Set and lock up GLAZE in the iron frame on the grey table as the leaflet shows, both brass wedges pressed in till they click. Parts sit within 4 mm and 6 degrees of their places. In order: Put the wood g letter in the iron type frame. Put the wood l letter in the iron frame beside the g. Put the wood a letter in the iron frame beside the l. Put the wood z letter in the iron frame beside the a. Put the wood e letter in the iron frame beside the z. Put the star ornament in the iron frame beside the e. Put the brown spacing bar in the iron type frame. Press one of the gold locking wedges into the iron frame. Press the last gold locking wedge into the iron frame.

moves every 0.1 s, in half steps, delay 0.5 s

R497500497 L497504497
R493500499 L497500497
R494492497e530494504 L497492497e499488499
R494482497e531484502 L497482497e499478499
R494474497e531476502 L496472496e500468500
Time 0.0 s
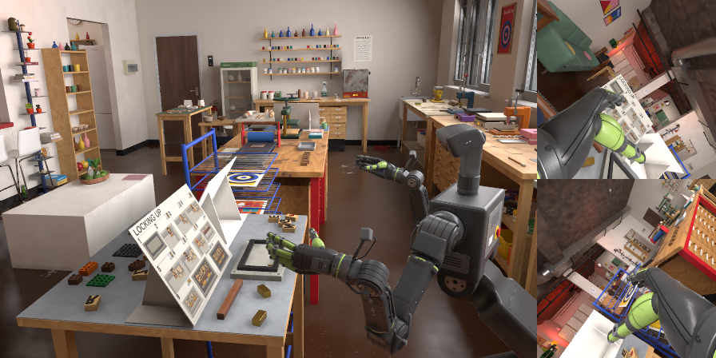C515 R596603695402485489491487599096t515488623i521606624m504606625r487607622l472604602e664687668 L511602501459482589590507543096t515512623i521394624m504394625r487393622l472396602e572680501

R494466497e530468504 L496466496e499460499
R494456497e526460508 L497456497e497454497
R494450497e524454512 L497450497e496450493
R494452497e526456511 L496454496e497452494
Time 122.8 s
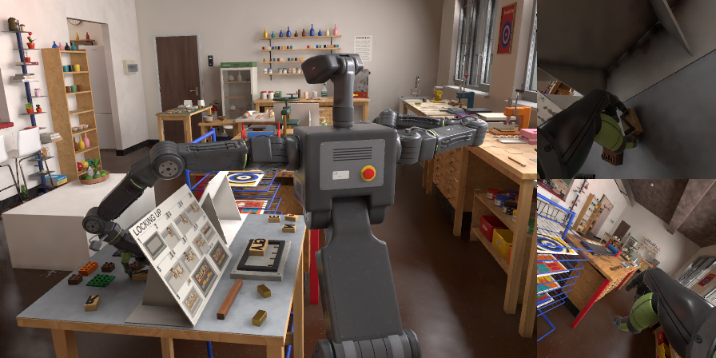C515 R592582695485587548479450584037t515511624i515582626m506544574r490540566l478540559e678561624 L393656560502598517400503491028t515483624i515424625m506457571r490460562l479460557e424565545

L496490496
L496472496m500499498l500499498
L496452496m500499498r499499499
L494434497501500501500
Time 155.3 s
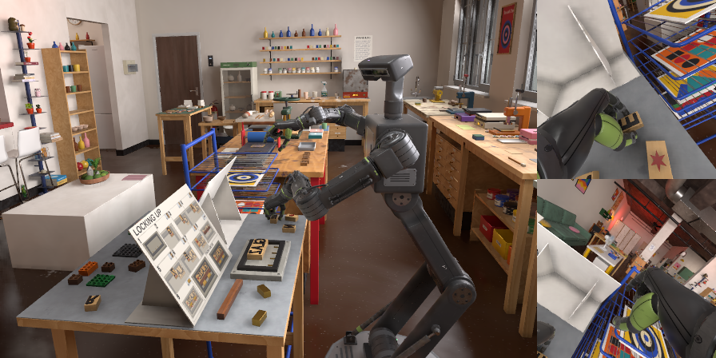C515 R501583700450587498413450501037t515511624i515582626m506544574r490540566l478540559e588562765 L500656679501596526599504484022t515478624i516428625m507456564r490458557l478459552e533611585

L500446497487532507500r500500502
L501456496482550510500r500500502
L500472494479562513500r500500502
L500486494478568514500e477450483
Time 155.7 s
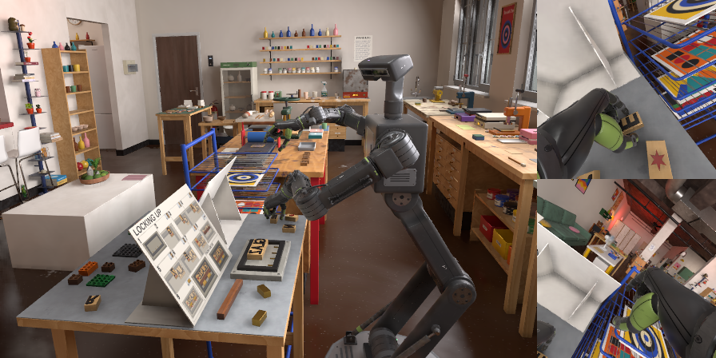C515 R501583700450587498413450501037t515511624i515582626m506544574r490540566l478540559e588562765 L500655679501596526599504484026t515482624i516425625m507457572r490460562l479461558e533611585

L503490494479568519500e480450486
L503492494480568520500
L504492493483568523500
L504494490488568524500
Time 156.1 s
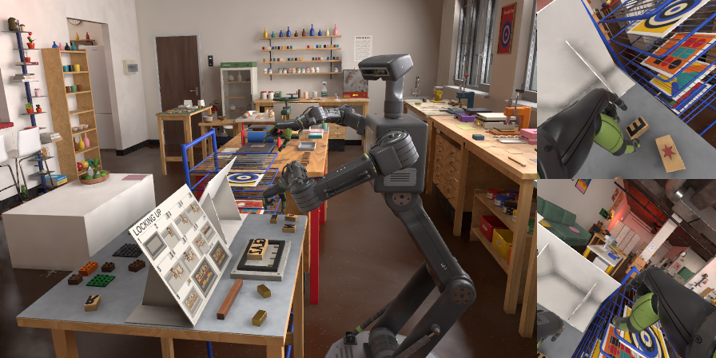C515 R501583700450587498413450501037t515511624i515582626m506544574r490540566l478540559e588562765 L500646678500599516590506458042t515492624i515414625m507457574r490460565l479461559e528603583

L504494490489566526500
L504494490492566526500
L504494490495564526500e491460486
L503494491495554523500
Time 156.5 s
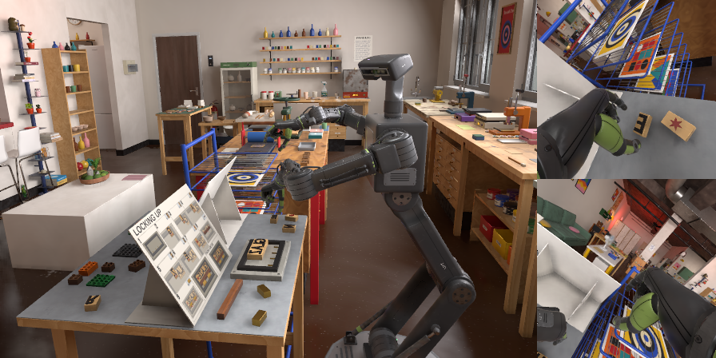C515 R501583700450587498413450501037t515511624i515582626m506544574r490540566l478540559e588562766 L500644677491600502557507418043t515493624i515414625m507457574r490460566l479461559e524592580

L503494491496538516500
L503496494497522509500
L501498496500510503500
hold
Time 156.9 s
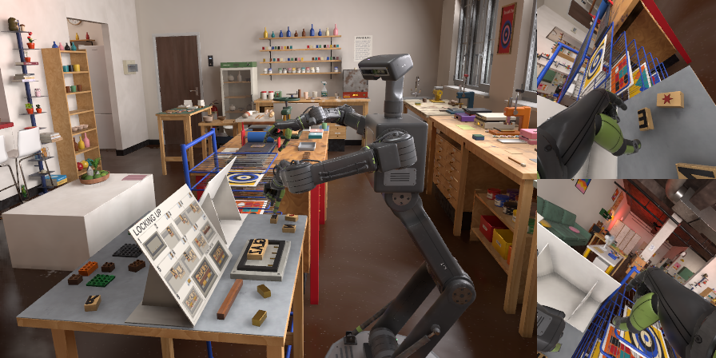C515 R501583700450587498413450501037t515511624i515582626m506544574r490540566l478540559e588562765 L500643675472596503510506401043t515493624i515414625m507457574r490460566l479461559e522586576

hold
hold
L506510508
L507522518
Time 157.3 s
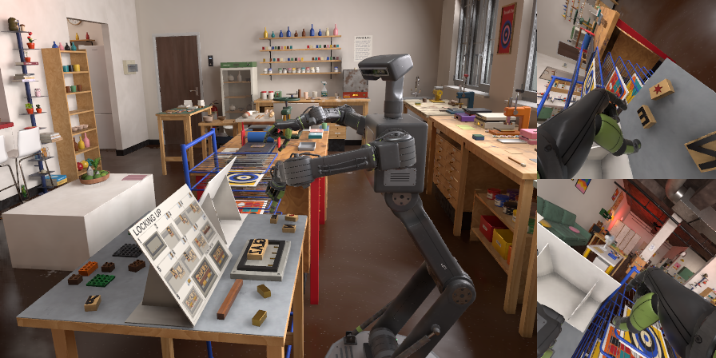C515 R501583700450587498413450501037t515511624i515582626m506544574r490540566l478540559e588562766 L500642675464593509484503401043t515493624i515414625m507457574r490460566l479461559e521580574

L509530520
L506532517
L504534510
L503532503
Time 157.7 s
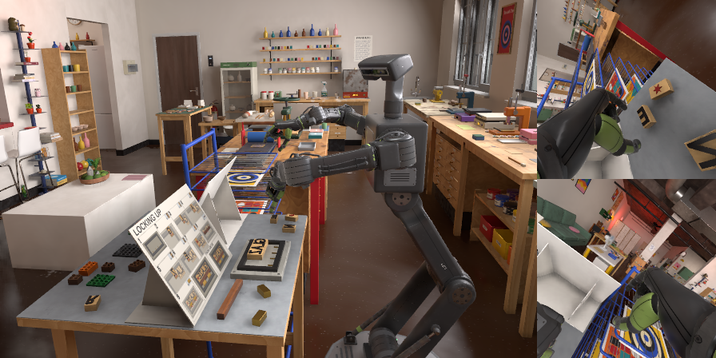C515 R501583700450587498413450501037t515511624i515582626m506544574r490540566l478540559e588562766 L499643675464593509484504401043t515493624i515414625m507457574r490460566l479461559e521580574

L503528497
L503522497
L503514497
hold
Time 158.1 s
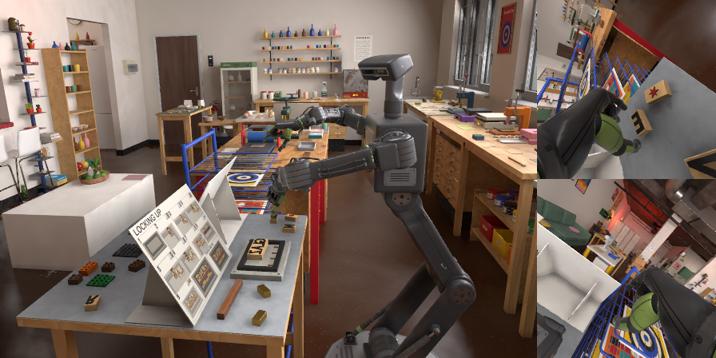C515 R501583700450587498413450501037t515511624i515582626m506544574r490540566l478540559e588562766 L501650679464593509484504401043t515493624i515414625m507457574r490460566l479461559e522584579

hold
Lt500493500i500506500
Lt500487500i500512500
L501496499t500487500i500512500
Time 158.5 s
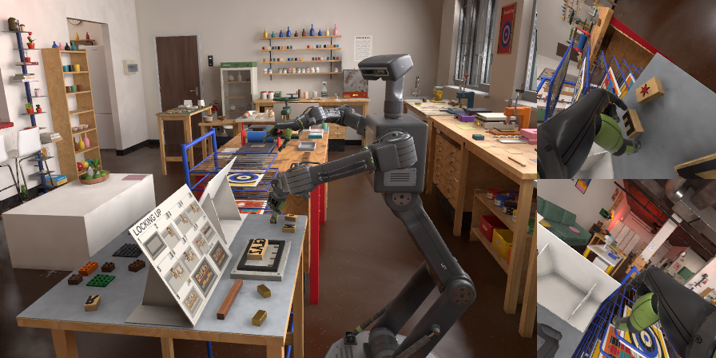C515 R501583700450587498413450501037t515511624i515582626m506544574r490540566l478540559e588562765 L501656679464593509484504401043t515493624i515414625m507457574r490460566l479461559e523588580

Lt500499500i500502500
Lt500496499i500506499m500500498r500500499l500500499
Lt501489498i501512498m500500497r500500497l500500497
Lt501484498i501516498m500500497l501500497
Lm500500497r500500497
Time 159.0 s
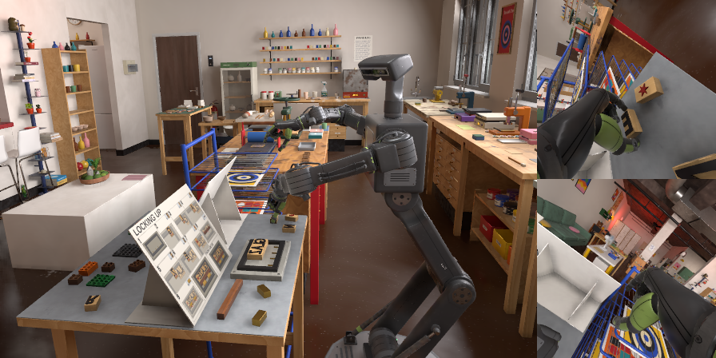C515 R501583700450587498413450501037t515511624i515582626m506544574r490540566l478540559e588562766 L501656679464593509484504401034t515487624i515420625m507457574r490460566l479461559e523589580

Lt501482497i502517497m500500497r500500497l501499498
Lt501482497i502518497m500500497l501500498
Lm500500497r500500497l500500498
L503494497m500500497r500500497l500500498
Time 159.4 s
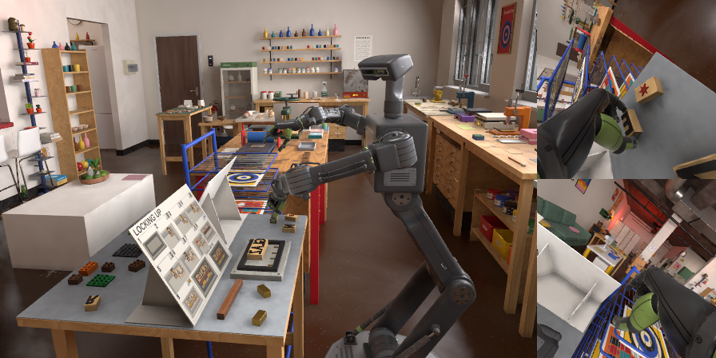C515 R501583700450587498413450501037t515511624i515582626m506544574r490540566l478540559e588562766 L501656679464593509484504401029t515484624i515423625m507457573r490460565l479461558e523589580

L503480497
L501460496500498500500m500500497r500499498l500499498
L500438486500494500500e491462483
L497430469500488500500e491456469
L492446434499472501500m500499498r500499499l500499499e499476441
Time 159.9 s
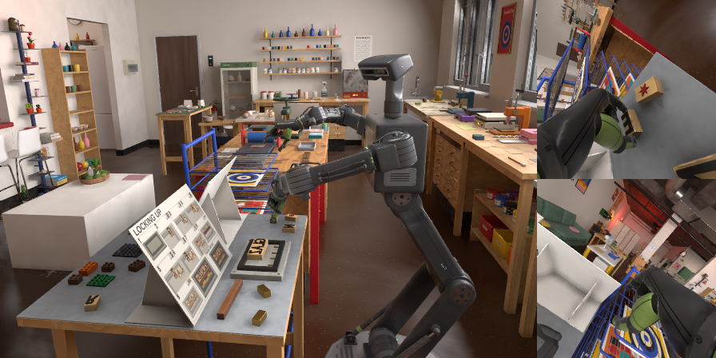C515 R501583700450587498413450501037t515511624i515582626m506544574r490540566l478540559e588562766 L501656680464593509484504401028t515483624i515424626m507457567r490460560l479461554e523589580

L489474403499458501500
L487488387500452500500
L486492383500450500500m500499500r499499499l500499499
L486492386500450500500
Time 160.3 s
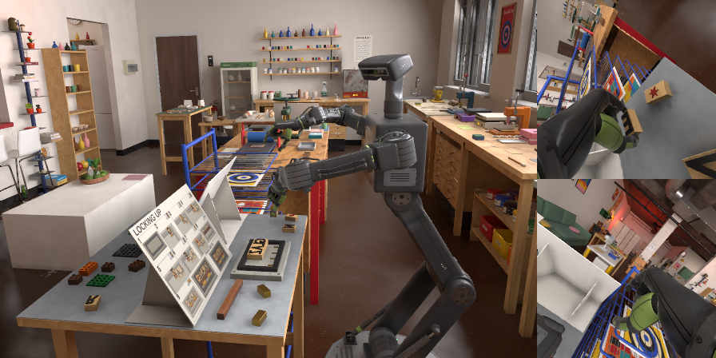C515 R501583700450587498413450501037t515511624i515582626m506544574r490540566l478540559e588562766 L500646678464593508487504401028t515483624i515424626m507457564r490460558l479460552e522584578

L484494387500450500500
L484496387497450500500e530502432
L484498384497450500500e532496436
L484500384500452500500e536498437
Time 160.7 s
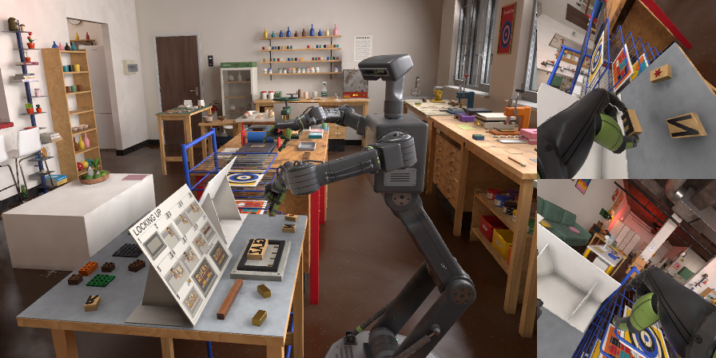C515 R501583700450587498413450501037t515511624i515582626m506544574r490540566l478540559e588562765 L498641657463593497517504402029t515483624i515424626m507456563r490459557l478459551e524583562

L484502384500450500500e537500441
L484504384497450500500e536500449
L484504384497452500500e537500453
L483506383499450499500e538498456
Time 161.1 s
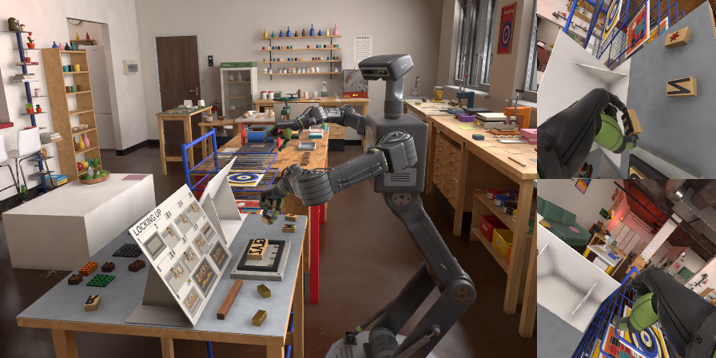C515 R501583700450587498413450501037t515511624i515582626m506544574r490540566l478540559e589562766 L494640632466593483552504415029t515483624i515424626m507455563r490458556l478458551e530585545

L484508384500450500500e536494460
L484508393499454501500e532494467
L486506403497460500500e526492473
L490504427499468499500
